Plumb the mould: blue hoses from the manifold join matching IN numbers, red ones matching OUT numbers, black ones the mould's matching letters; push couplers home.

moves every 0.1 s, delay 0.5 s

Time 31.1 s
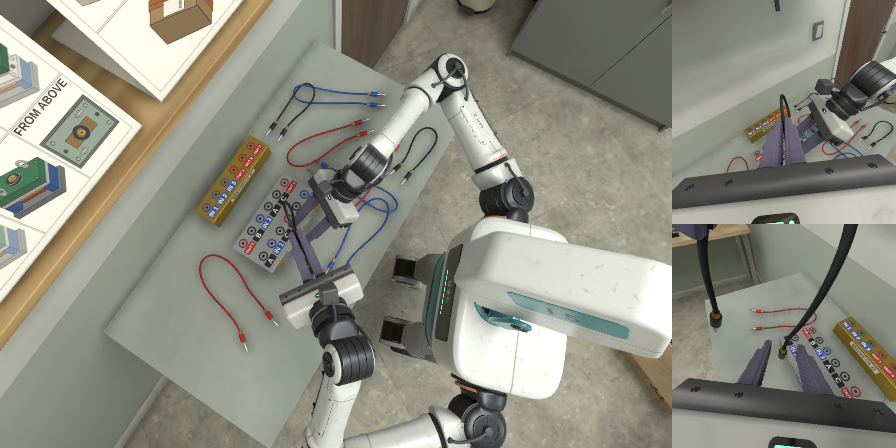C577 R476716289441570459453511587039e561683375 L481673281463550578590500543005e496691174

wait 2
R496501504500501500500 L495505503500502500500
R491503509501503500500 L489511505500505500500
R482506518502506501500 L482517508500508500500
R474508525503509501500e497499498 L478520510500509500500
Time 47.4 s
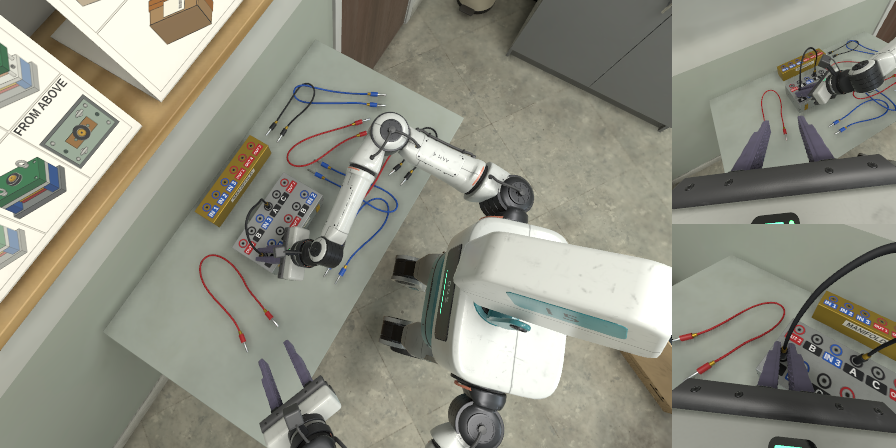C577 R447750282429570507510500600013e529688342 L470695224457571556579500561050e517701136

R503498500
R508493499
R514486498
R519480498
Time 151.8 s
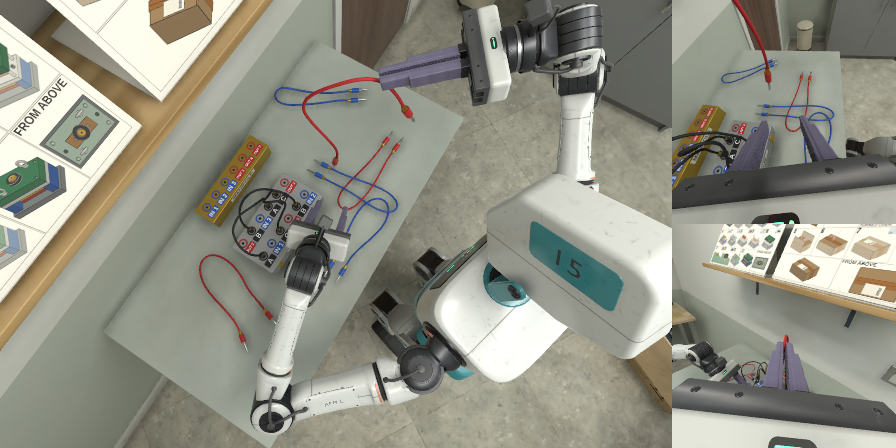C577 R517626334404528493493500600004e624663366 L497718308517571569597500476056e469704196

hold
hold
hold
hold
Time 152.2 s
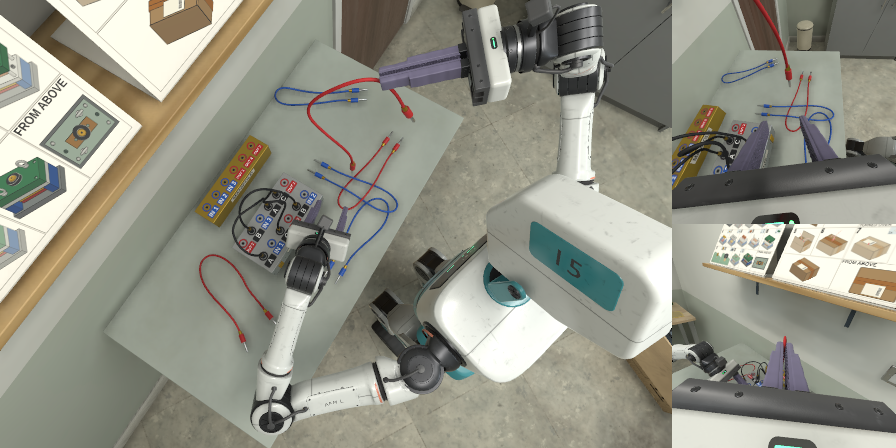C577 R517626334404528493493500600004e624663366 L497718308517571569597500476056e469704196

hold
hold
hold
hold
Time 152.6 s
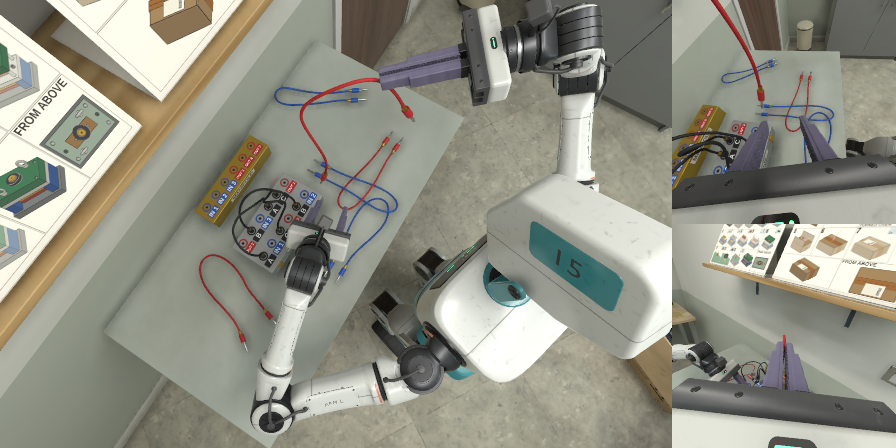C577 R517626334404528493493500600004e624663366 L497718308517571569597500476056e469704196

hold
hold
hold
hold
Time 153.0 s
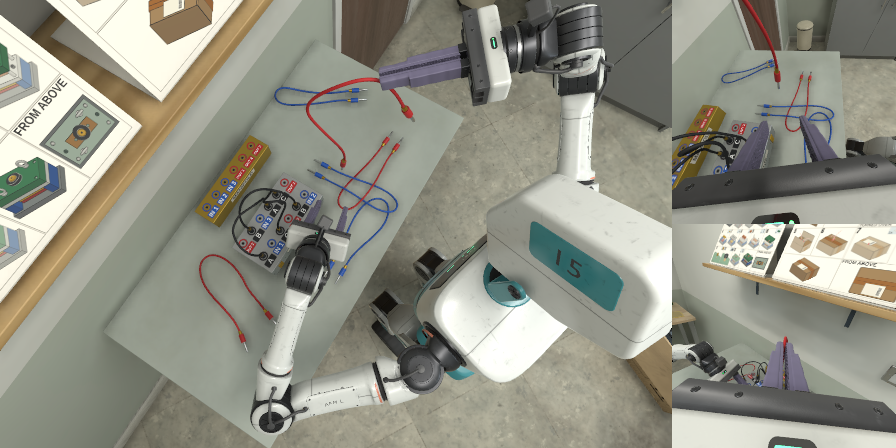C577 R517626334404528493493500600004e624663366 L497718308517571569597500476056e469704196

hold
hold
hold
R502500501 L500500501500500500504
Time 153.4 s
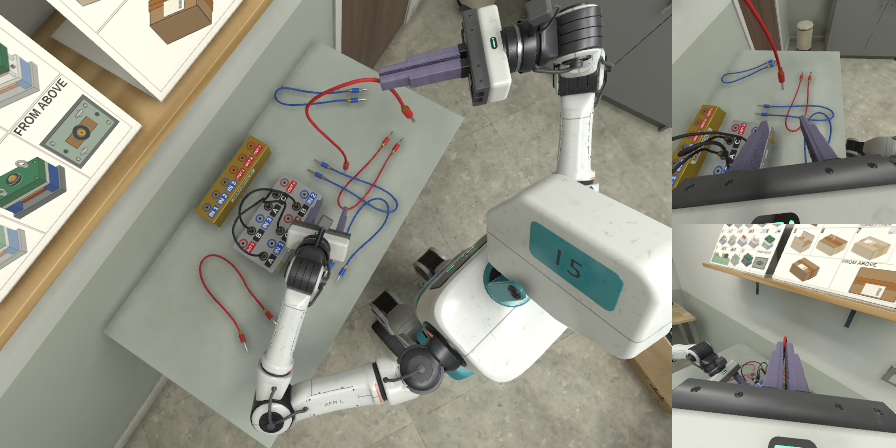C577 R517626334404528493493500600004e624663366 L497718308517571569597500476056e469704196

R505500502 L500499503499500501500
R509500505 L500498505498500502500
R511500507 L500497508498500503500
R510500506 L500497509498500503500
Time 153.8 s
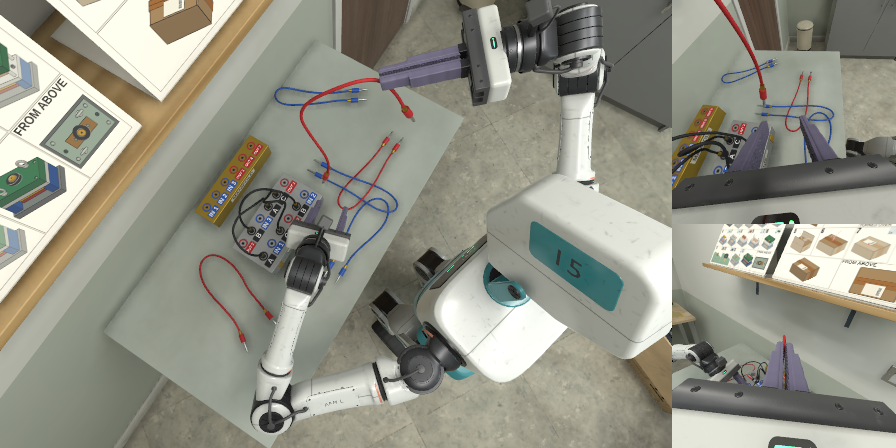C577 R517626334404528493493500600004e624663366 L497718308517571569597500476056e469704196

R506500503 L500497509497500503500
R499500500 L500497509497500503500
R493500497 L499496509498500504500
R489500495 L500497509498500504500
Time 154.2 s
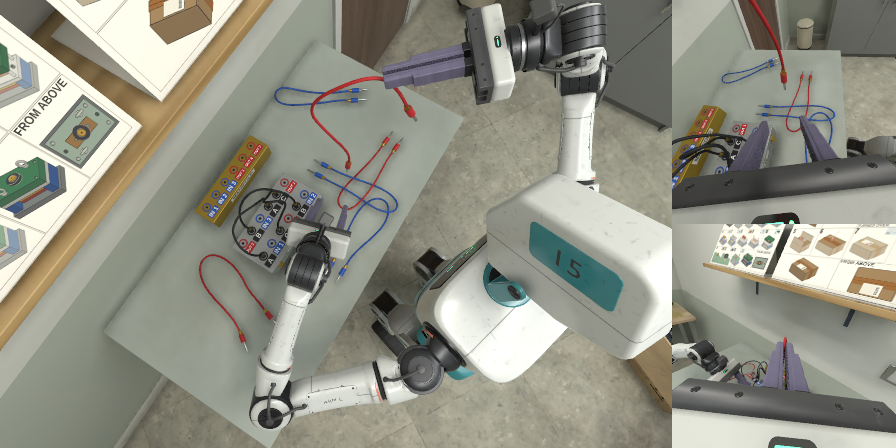C577 R519626335404528493493500600004e625664366 L497717309516572568597501475060e468703199

R488500493 L500497508498500503500
R492500495 L500498506
R497499496 L499499504499500501500
hold
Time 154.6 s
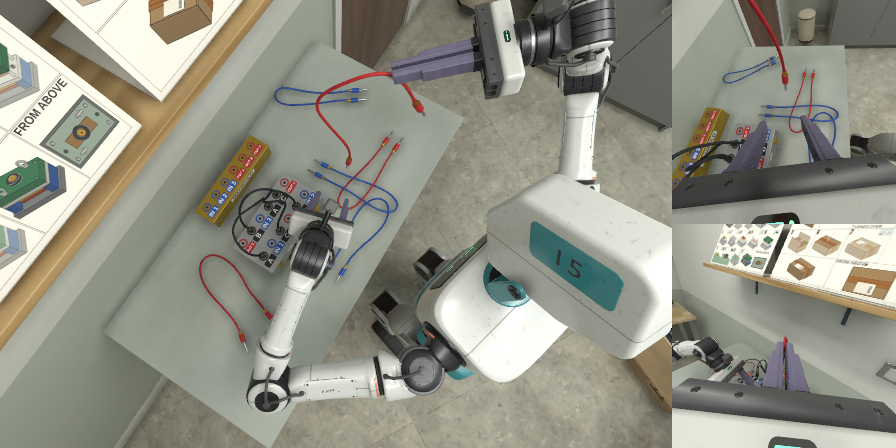C577 R522626337404528493493500600004e627665367 L497716313513575565597505475060e467701208

hold
hold
hold
hold
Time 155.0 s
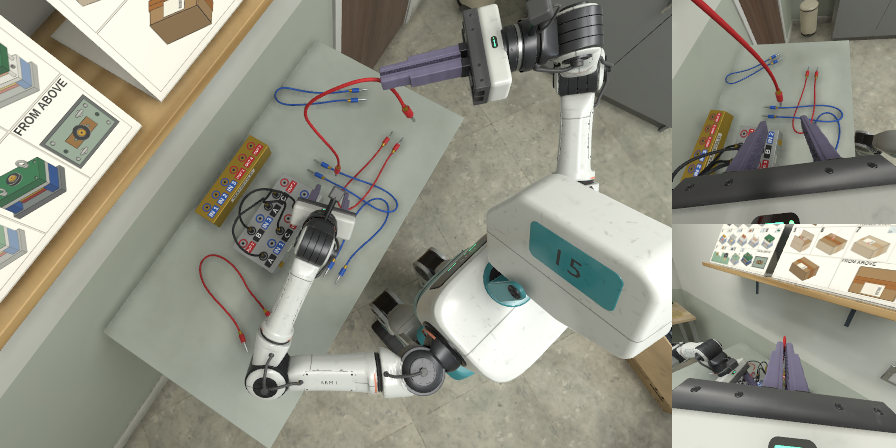C577 R517626335404528493493500600004e624663366 L497714316510577562596508475060e466699214

hold
hold
hold
hold
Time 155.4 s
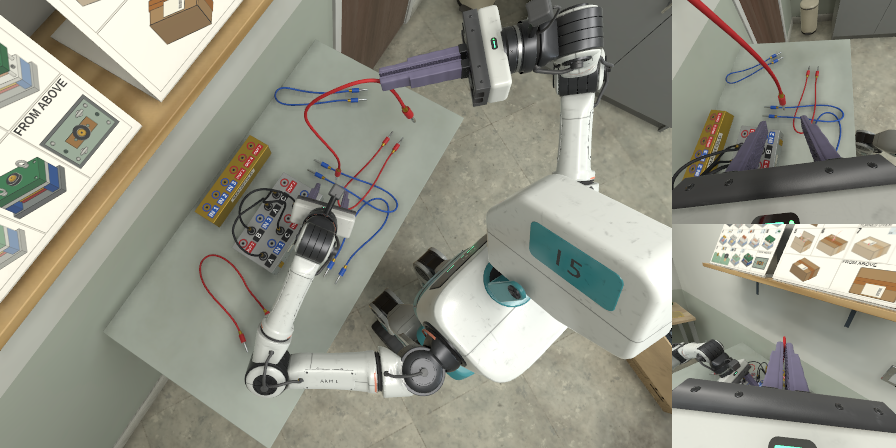C577 R517626334404528493493500600004e624663366 L497714317509578562596509475060e466699215

hold
hold
hold
hold
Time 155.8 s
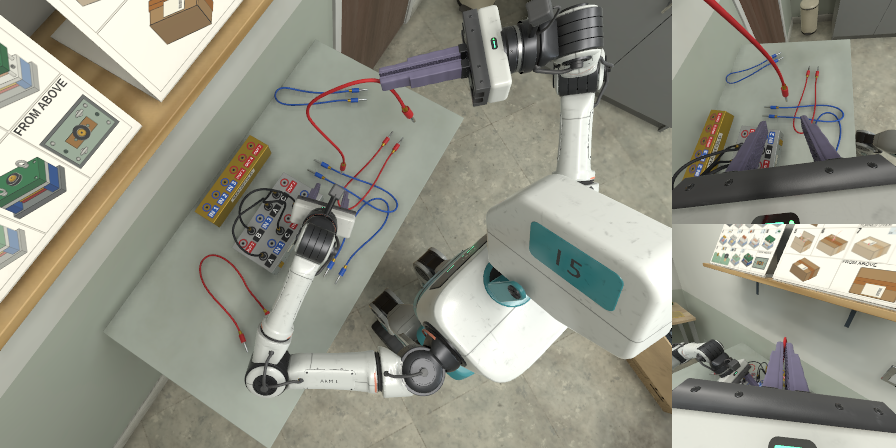C577 R517626334404528493493500600004e624663366 L497714317509578562596509475060e466699215

hold
hold
hold
hold
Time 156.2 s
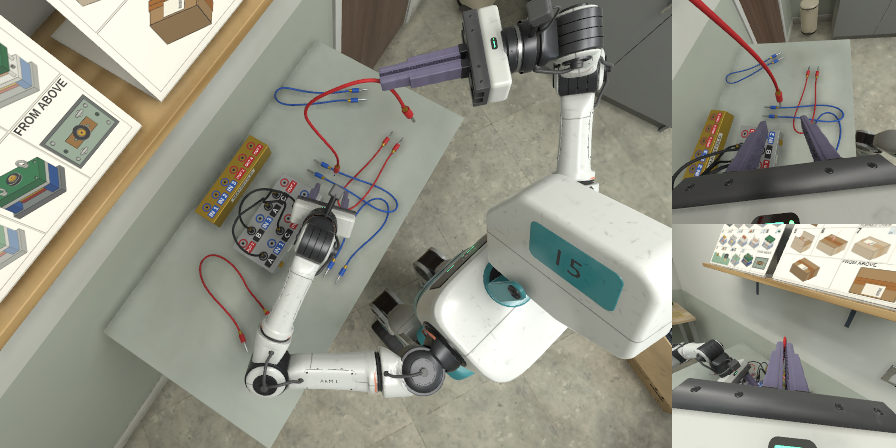C577 R517626334404528493493500600004e624663366 L497714317509578562596509475060e466699215

hold
hold
hold
hold
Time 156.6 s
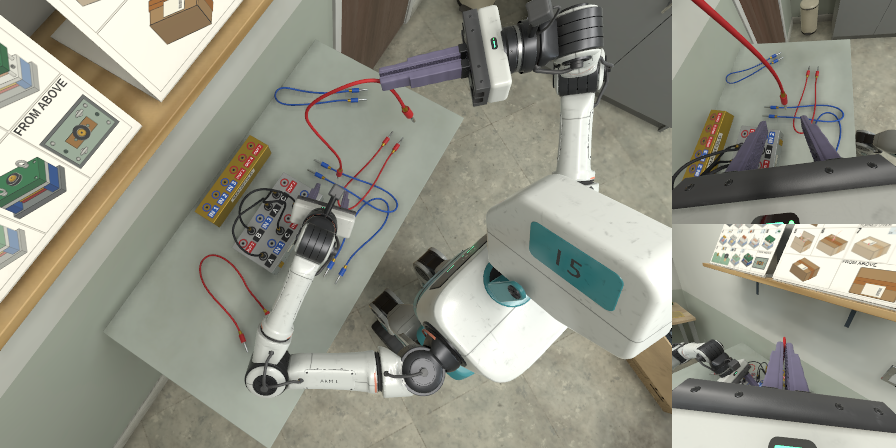C577 R517626334404528493493500600004e624663366 L497714317509578562596509475060e466699215

hold
hold
hold
hold
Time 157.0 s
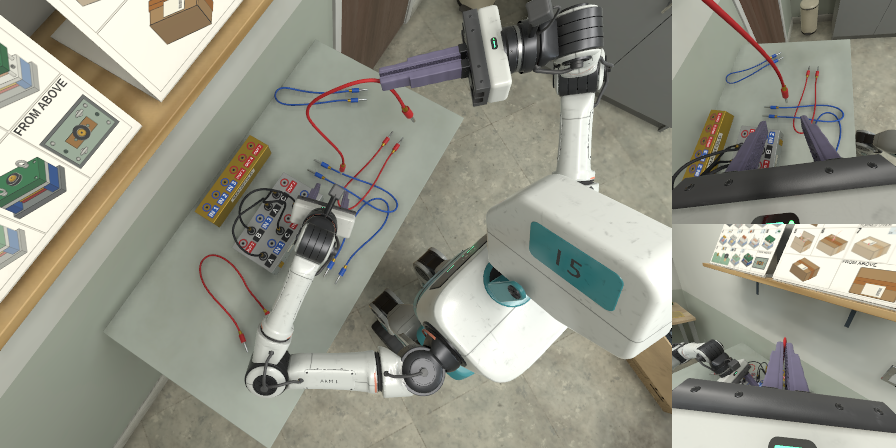C577 R517626334404528493493500600004e624663366 L497714317509578562596509475060e466699215

hold
hold
hold
hold
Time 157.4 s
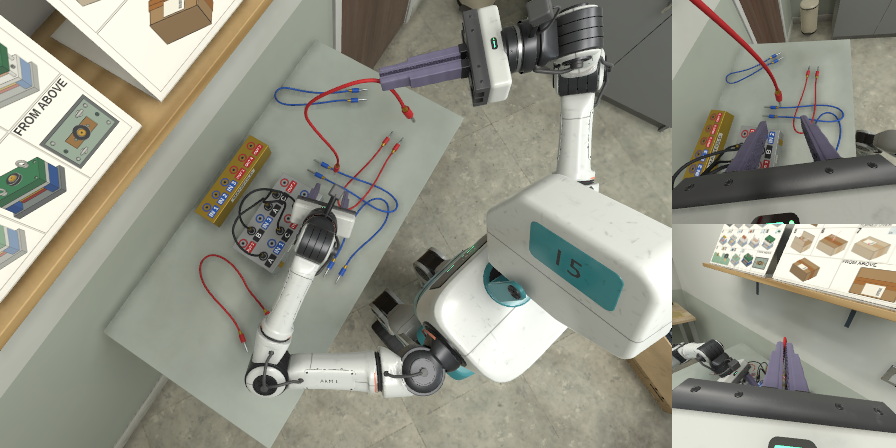C577 R517626334404528493493500600004e624663366 L497714317509578562596509475060e466699215

L502500503500500500482
R501500501 L503501507
R500500502 L504503512
R499500503 L506504516501500500500
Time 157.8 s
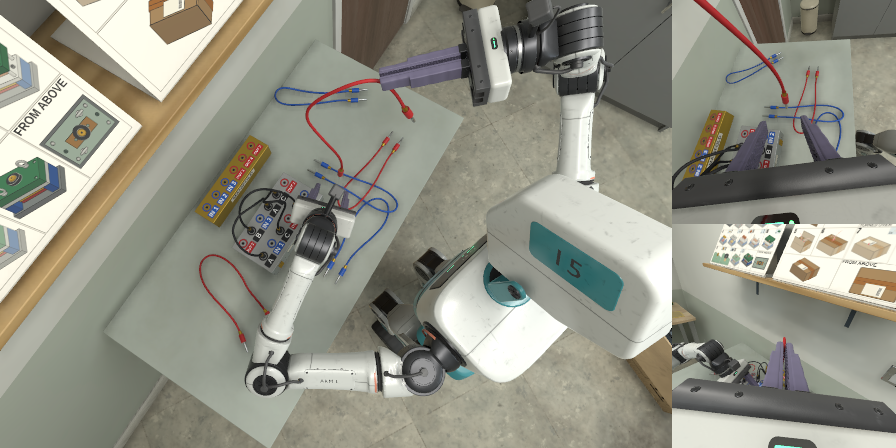C577 R517626334404528493493500600004e624663366 L497714317509578562596509475060e466699215

R498500502 L506504517
R498500501 L506504515
R498500500 L505503514
L503501513
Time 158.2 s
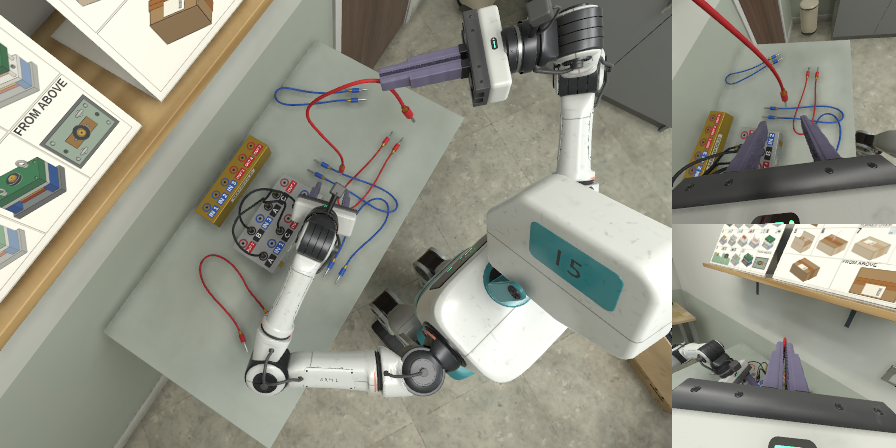C577 R517626334404528493493500600004e624663366 L498715318509578562596509475058e466699216

R500500498 L503501512
R501499497 L503501512
R502499498 L503501512
R503500499 L503501511
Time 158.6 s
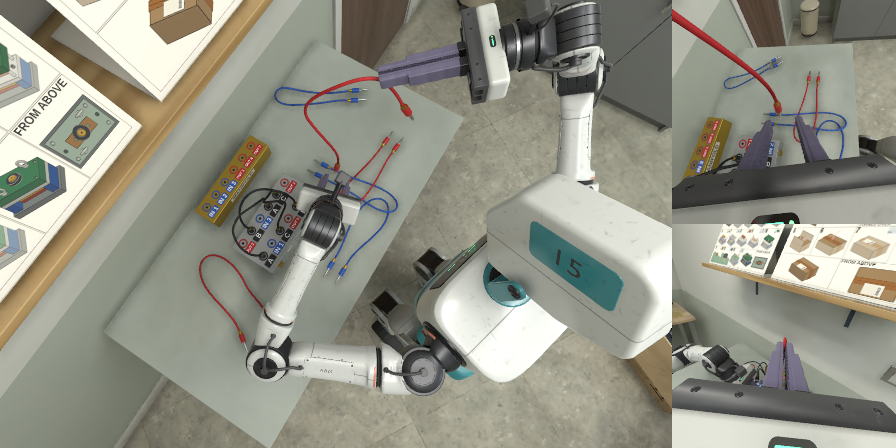C577 R517626335404528493493500600004e624663366 L500716325509578562596509475042e467700223

R502500499 L502500508
L501500505
hold
hold
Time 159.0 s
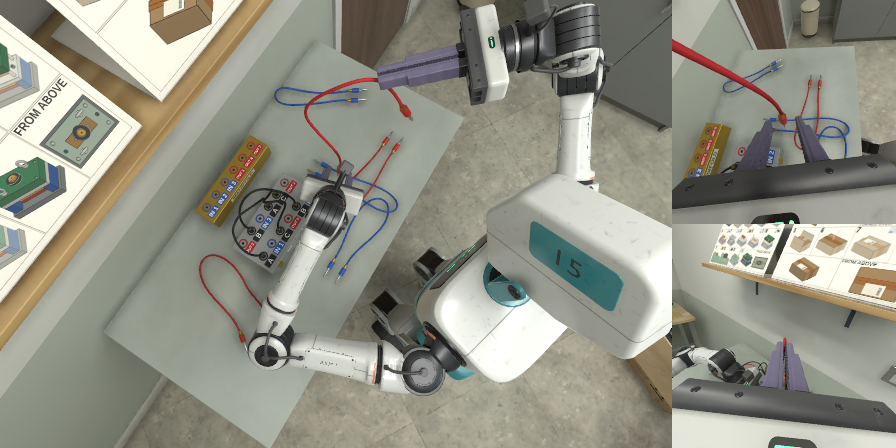C577 R517626334404528493493500600004e623663366 L502717331509578562596509475042e467700228

L500500500500500500460
L500500500500500500460
L500500500500500500460
hold
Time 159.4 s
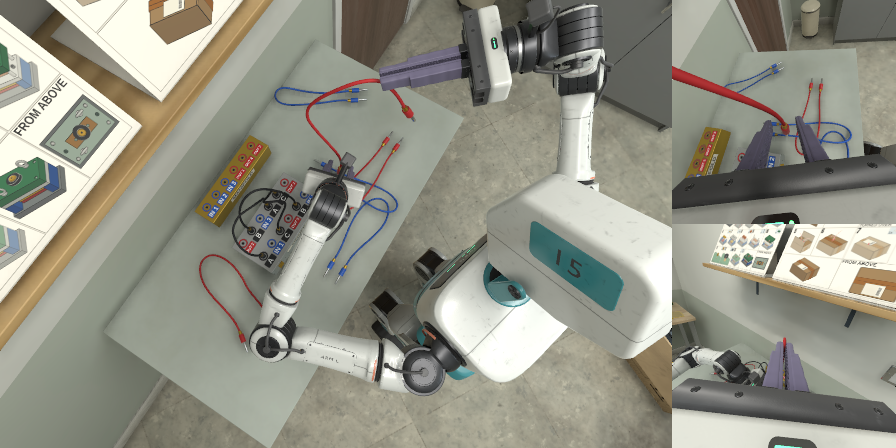C577 R517626334404528493493500600004e624663366 L502717335509578562596509475042e468699232

L500500499500500500479
hold
L500500500
hold
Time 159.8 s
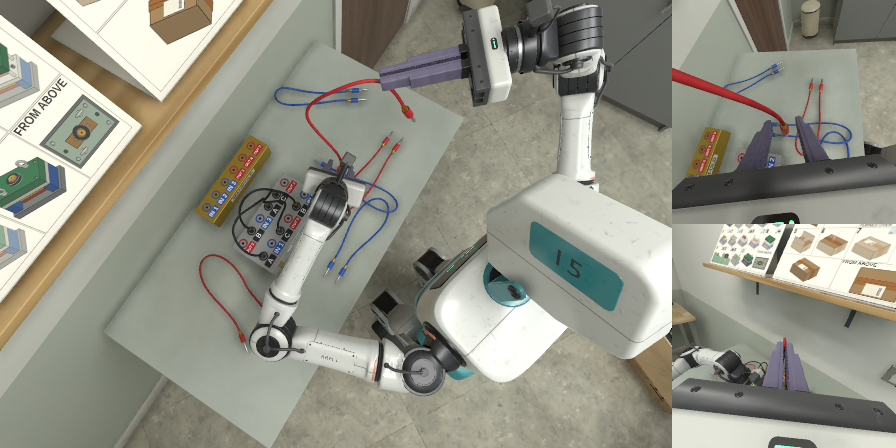C577 R517626334404528493493500600004e624663366 L502717335509577563596509475042e468699232

hold
hold
hold
R496504503 L495500501501498500500
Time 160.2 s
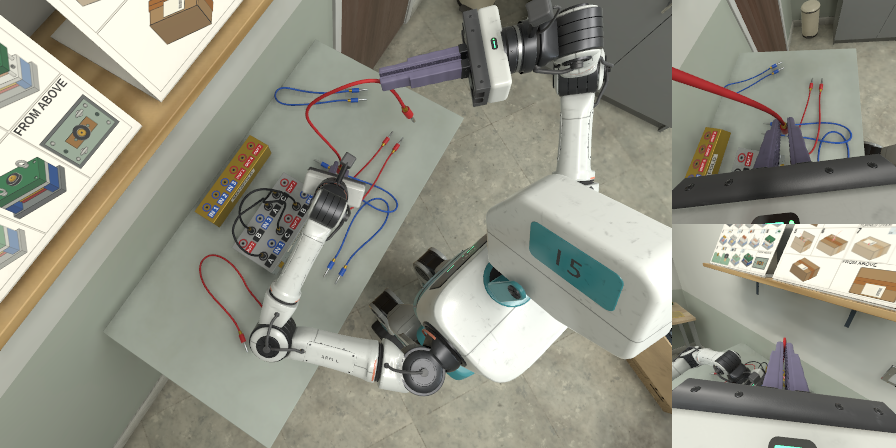C577 R517626334404528493493500600004e624663366 L502717335509577563596509475013e468700232

R492508506500499500500 L488501502501497500500
R488513509 L476502505501495500500
R486517512500499500500 L465503507501493499500
R483520515500498501500 L456504508501491498500
R480523517 L451504509501490498500
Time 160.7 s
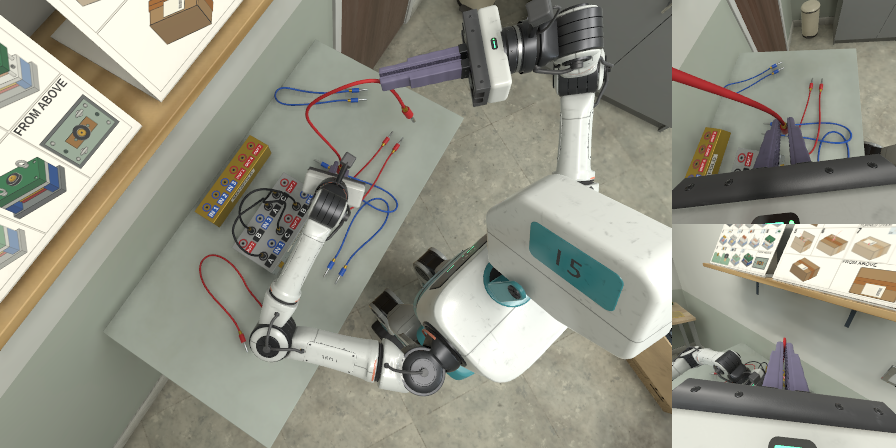C577 R517626334404528493493500600004e624663366 L502718335509577563596509475013e468700232

R478524518500498500500 L449504510502489499500
R478524518 L449503510502489499500
R478525519500498500500 L449503510502489499500
R477527519500498500500 L449504510502489499500
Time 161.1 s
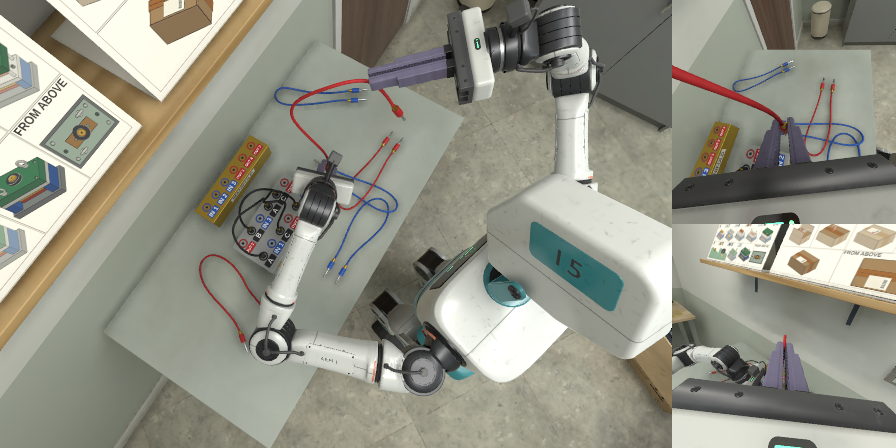C577 R513631337404528492491500600004e622667367 L493718337505577564598509482013e468701230

R475529520500498500500 L449506510502489499500
R473530522500498500500 L450506509502489499500
R471532524500498500500 L450507509502489499500
R470533524500497501500 L450508509501489499500
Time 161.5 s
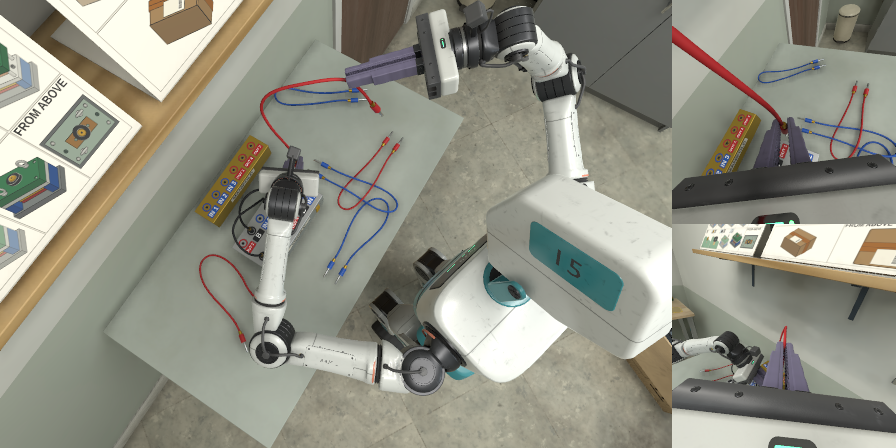C577 R503641345405528489488500599004e619675370 L470720340497575566600506498013e467702229

R471533524 L453510508501490499500
R473531523500498500500 L458512508502491499500
R475528521501498500500 L469517506502493500500
R478525518500498500500 L480523504501495500500
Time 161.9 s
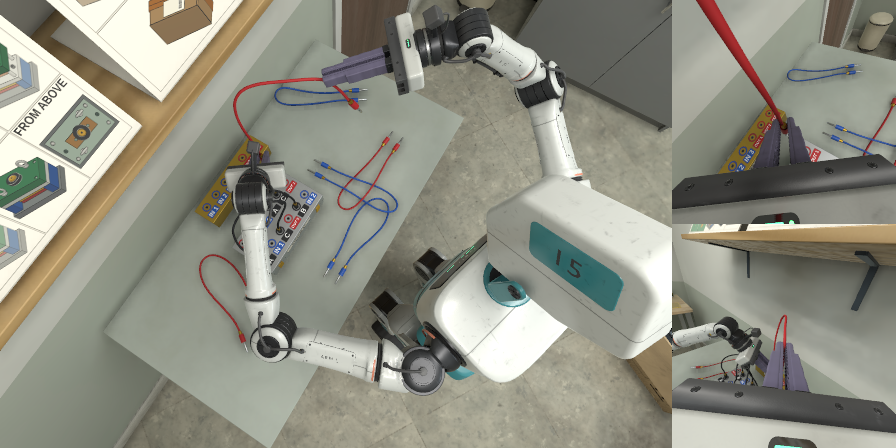C577 R492654354405528485485500599004e613683371 L448722344488574567599503514013e468703232

R482522516500499500500 L490526502
R485518513 L497525501
R488513510500500500500 L500518500
R491509507500499500500 L500510500
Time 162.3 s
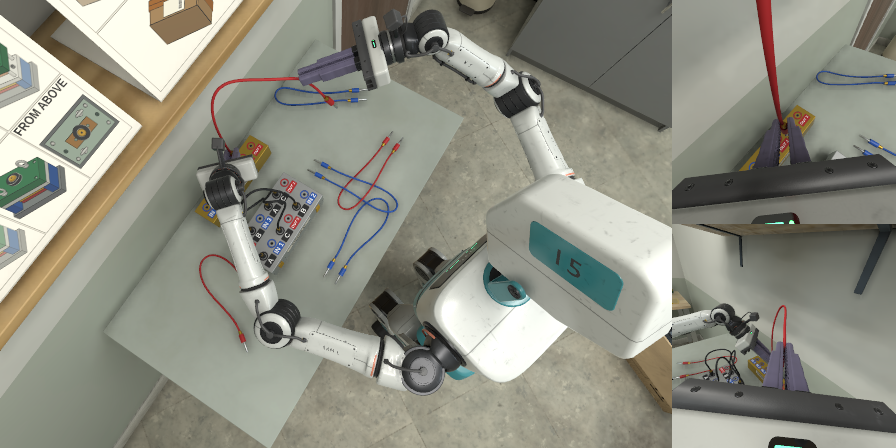C577 R479668364406527481481500598004e605692369 L427727348480573565596500528013e470702239

R496505504 L501505499
hold
L500499500
R500500500
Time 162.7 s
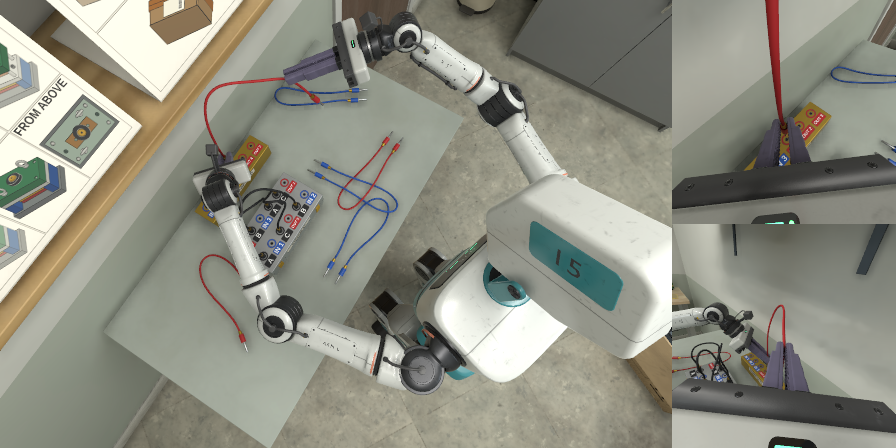C577 R470678371406527479478500598004e597696366 L422738349477573565594500533013e470707240

hold
hold
hold
hold
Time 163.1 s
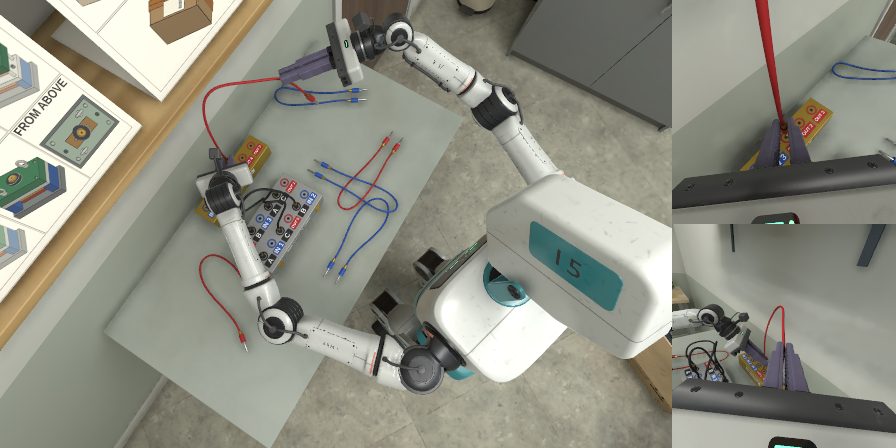C577 R468681373406527478477500597004e594696365 L422741349477572565595500533013e470708239

hold
L500505499
L500510498
L499512499501500500500
